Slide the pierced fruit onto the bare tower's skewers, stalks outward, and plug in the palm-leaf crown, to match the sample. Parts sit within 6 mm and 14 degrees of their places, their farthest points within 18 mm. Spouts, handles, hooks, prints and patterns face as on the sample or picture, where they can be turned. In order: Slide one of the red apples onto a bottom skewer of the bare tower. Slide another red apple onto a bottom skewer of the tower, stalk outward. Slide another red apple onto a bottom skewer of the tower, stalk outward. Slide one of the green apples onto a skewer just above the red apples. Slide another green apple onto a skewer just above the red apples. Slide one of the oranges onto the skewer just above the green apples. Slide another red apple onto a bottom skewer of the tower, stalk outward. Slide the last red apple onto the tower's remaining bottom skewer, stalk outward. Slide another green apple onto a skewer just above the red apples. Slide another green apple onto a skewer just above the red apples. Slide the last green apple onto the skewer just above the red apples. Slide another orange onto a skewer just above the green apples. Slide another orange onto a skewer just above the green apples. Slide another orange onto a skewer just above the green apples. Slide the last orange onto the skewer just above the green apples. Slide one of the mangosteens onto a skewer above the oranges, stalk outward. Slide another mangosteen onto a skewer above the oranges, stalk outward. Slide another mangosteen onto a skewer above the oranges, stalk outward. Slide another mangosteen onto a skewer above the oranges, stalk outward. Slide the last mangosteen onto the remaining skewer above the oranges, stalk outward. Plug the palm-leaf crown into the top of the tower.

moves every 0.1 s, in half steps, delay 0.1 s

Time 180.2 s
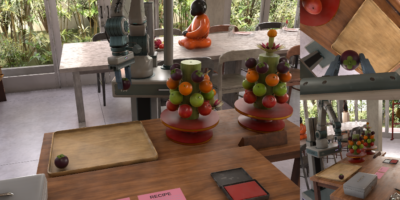C521 R477592521507600499448502415047e484476589

R594436498505484512500
R592436498505486514500
R594438498505486514500
R594440498507486514500
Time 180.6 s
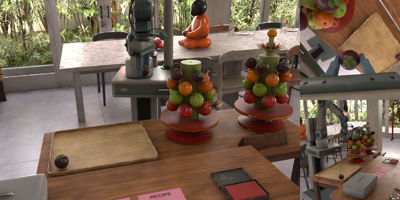C521 R496579521497600503457501410047e489475595

R596444497506484516500
R596448497504484518500
R600454498504486518500
R602458499504486518500e546512469
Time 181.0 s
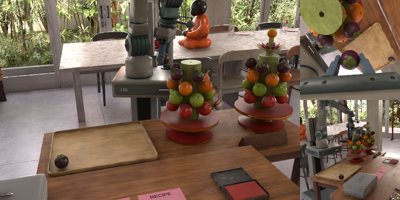C521 R513569521487599505466501406047e493475594

R606470500505486518500
R608482498505486518500
R608498500503486519500
R606512500503486519500
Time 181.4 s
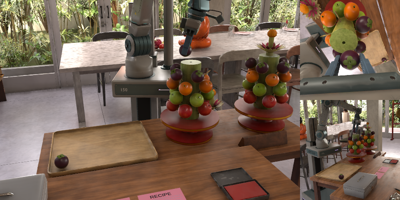C521 R537561521473596506477500403047e503479586

R603528501503486519500
R596544499504488518500
R577552500504488516500
R556552501505488514500
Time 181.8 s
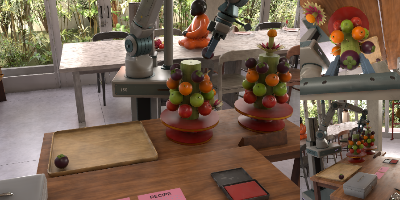C521 R558566522459591505486500401047e519487576

R532540503503492511500
R514522502501496504500
hold
hold
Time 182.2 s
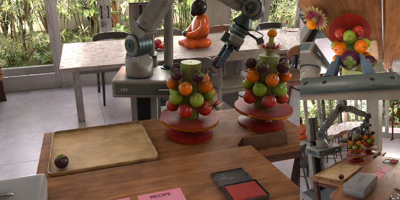C521 R566575522452587505492501400047e528494571

hold
hold
R487508501500500500506
R477518500
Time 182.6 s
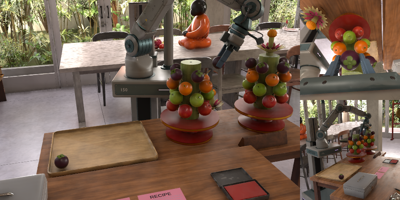C521 R566575522452588505492501400047e528494571

R471526500
R471526500
R472526503
R470526502
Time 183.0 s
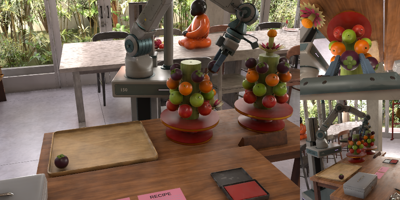C521 R561579522453588505492501400047e526493572

R470528502
R473524501
R485512500
R498500499
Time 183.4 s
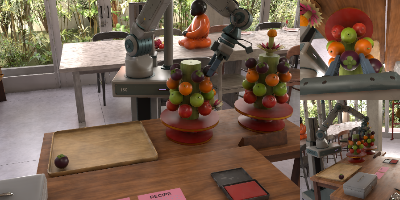C521 R557584523453588504492501400047e524492572

hold
hold
R498500499499500502517
hold
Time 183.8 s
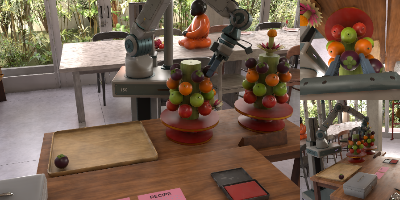C521 R557584523453588504492501400047e524492572

hold
hold
R504496501
R517482498
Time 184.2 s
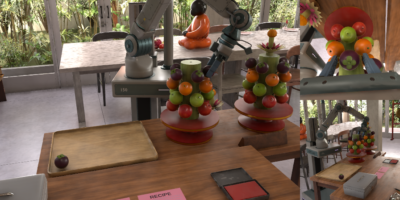C521 R556584522452588504492501400064e524492571

R528466495
R518448488501506498500
R493436481501514496500
R454432469500524494500
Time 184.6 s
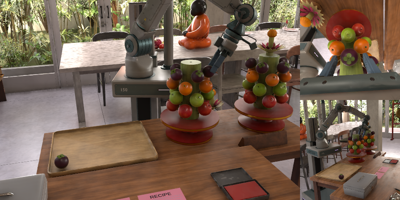C521 R560578521452588505491501400064e525493571

R426440461498528493500
R406456456498532493500
R400472456498532493500
R398488456496532493500
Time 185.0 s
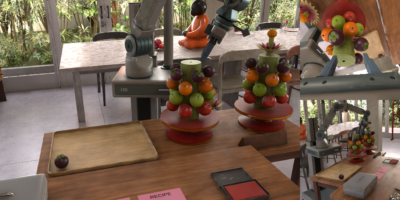C521 R548566514458590512473501404064e517489572

R397500458494530492500
R395512459493530494500
R397524460493528494500
R399534460493528494500e473500486
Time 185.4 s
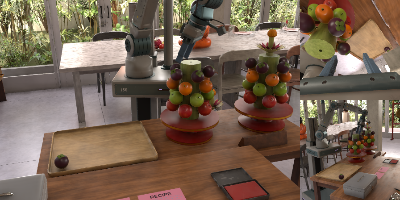C521 R527565505466592518453499412064e508486570

R398538462493528496500
R400544463491526495500
R402548463491526495500
R404552464491526495500
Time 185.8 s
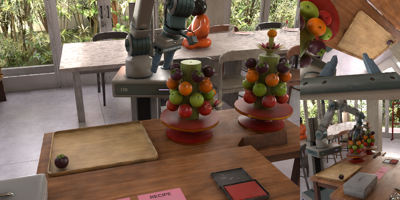C521 R507573497473594519436497423064e502487567

R406552466491526495500
R406554466491526495500
R404554466491526495500
R404556466491528495500
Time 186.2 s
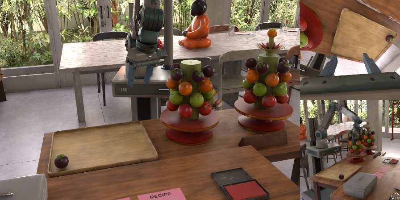C521 R487583490480596518423496437064e495490560

R406556466491528495500
R405554468488528497500
R406554466488528497500
R406554466489528495500
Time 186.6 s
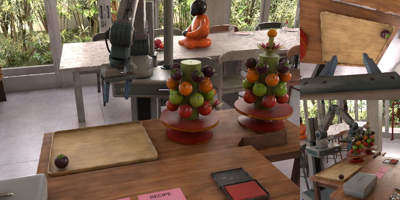C521 R470593483486598516413495451064e488496552

R404554466491528495500
R404554466491528495500
R406554466489530495500
R406556466489530495500
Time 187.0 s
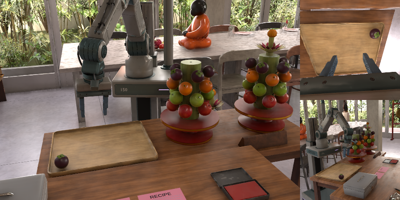C521 R448606475492599511404495472064e477505543

R407558467489530495500
R411564468489530493500
R419568470489530493500
R438568477491526495500
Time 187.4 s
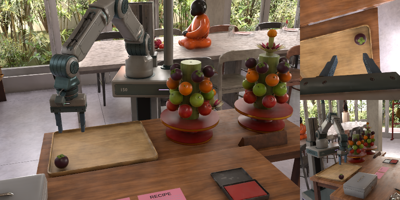C521 R430618469498600505400498494064e465517536

R461562483493520496500
R484538491496512499500
hold
hold
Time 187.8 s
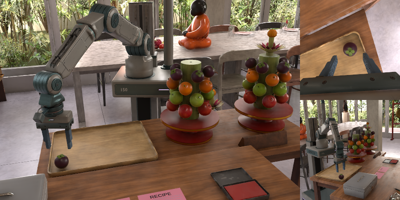C521 R420630465502600501400502509064e457528532

hold
hold
R500526500
R500550500498500499500
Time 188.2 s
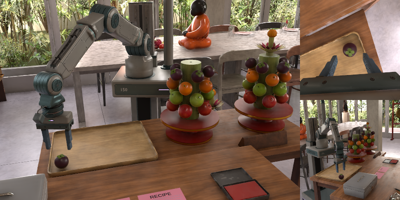C521 R420630465501600500400501509064e457528532

R500564500
R500558500
R500548500
R500536500
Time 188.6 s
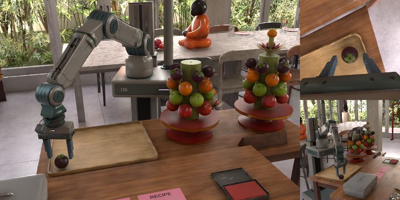C521 R420641465502600500400502509064e456534530

R500520500
hold
R500500500
hold
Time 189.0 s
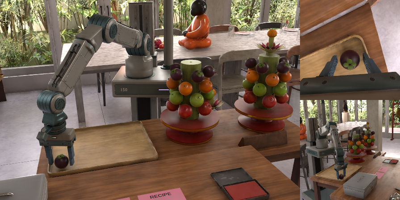C521 R420646465501600499400502509064e455537529

hold
R500500500500500500478
hold
hold
hold
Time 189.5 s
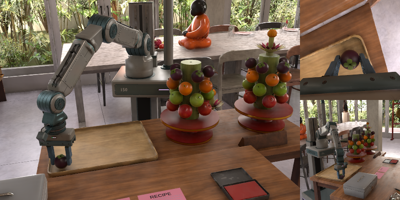C521 R420646465501600499400502509047e455537529

R500488500
R500466500
R505442503
R514426510499502502500e528440518
R530418520498506506500
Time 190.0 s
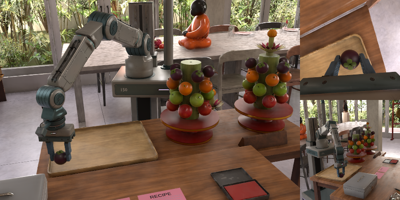C521 R420640465501600499400502509047e456533531

R549414532495508509500
R565416542495510511500
R572422548494512513500
R575428551494512513500
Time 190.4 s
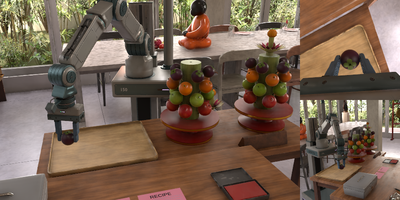C521 R429623471496600497401496514047e467514537

R577432552494512513500
R579432554495512511500
R580436555495510511500
R580436557493510511500
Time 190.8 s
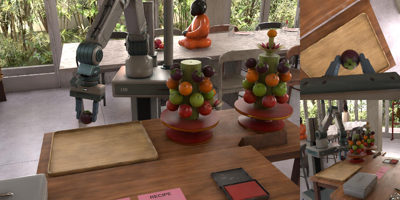C521 R445609481486599493403488523047e483498550

R580438557491508510500
R580438557492508508500
R580440557492506508500
R580440557490506508500
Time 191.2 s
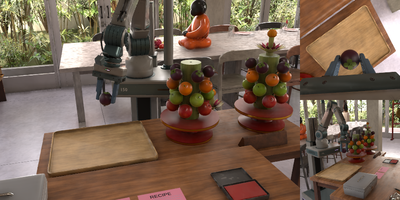C521 R461596493479597488406483530047e495485567

R579440559488506505500
R581440559489504503500
R581442559489502503500
R583446560487502503500
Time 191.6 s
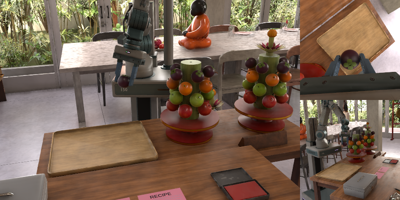C521 R477583505474595481408482534047e498477588

R583450560485502502500
R585454560485500502500
R587458561483500502500
R591462562484498500500
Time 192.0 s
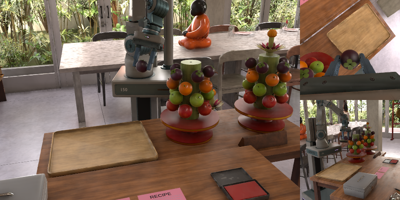C521 R495573517472592472408483536047e487473606

R595468561482498499500
R598478560482498499500
R601486556480498499500
R601496554478498498500
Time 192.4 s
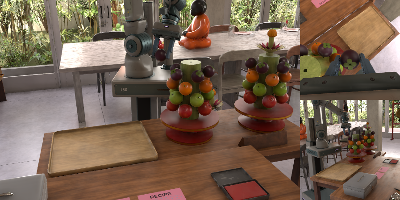C521 R514566530472587460408488537047e480473614

R602504552478498498500
R603514549478498498500
R600522544477498500500
R590530535477500500500
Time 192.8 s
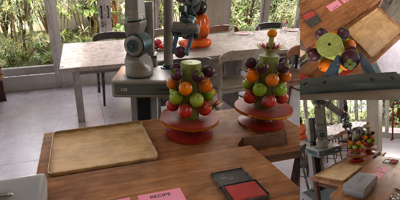C521 R534567541474580446407494537047e486473613

R572534524479502501500
R548528513485502500500
R522514504
hold
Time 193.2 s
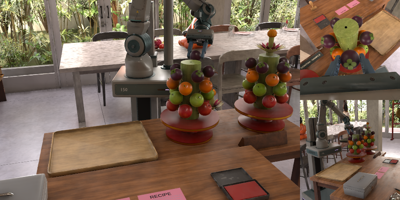C521 R549573547473572436408499538047e501474608

hold
hold
R500500500498500499500
hold
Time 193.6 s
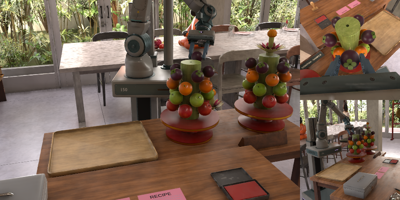C521 R550574547473571435407499538047e502474608

R497504495500498500506
R495514486500498500500
R492522477
R490528475e520506495
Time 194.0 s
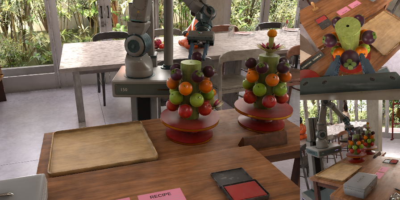C521 R549575546474571435407500537047e502474608

R488526474
R490526477
R488528474
R488528474
